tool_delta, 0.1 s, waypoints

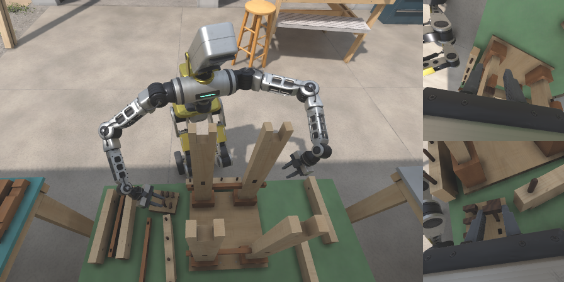R -238 1078 352, 74 67 -8, -11 0 -99, 31. L 408 904 452, -42 91 -4, 26 8 -96, 39. Base. Camera 1194, 3 82 57, 100 -3 0

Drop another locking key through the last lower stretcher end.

R581488465500500500470 L499500500 B500500500
